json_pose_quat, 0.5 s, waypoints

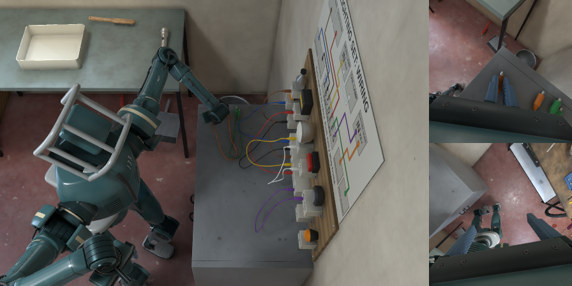R 322 -253 1339, 0 0 -100, 0 -100 0, 110. L 129 561 916, -46 33 -83, 58 81 0, 10. Base. Camera 671 -365 2421, -26 46 -85, 88 47 -1
{"right": {"position": [0.322, -0.253, 1.339], "rotation": [0.001, -1.000, 0.000, 0.000], "gripper": 0.110}, "left": {"position": [0.129, 0.561, 0.916], "rotation": [0.280, -0.292, -0.910, -0.090], "gripper": 0.010}, "base": [0.000, 0.000, 0.000]}

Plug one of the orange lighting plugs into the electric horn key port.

{"right": {"position": [0.322, -0.252, 1.340], "rotation": [0.000, -1.000, 0.000, 0.001]}, "left": {"position": [0.151, 0.543, 0.955], "rotation": [0.266, -0.354, -0.891, -0.103], "gripper": 0.000}}
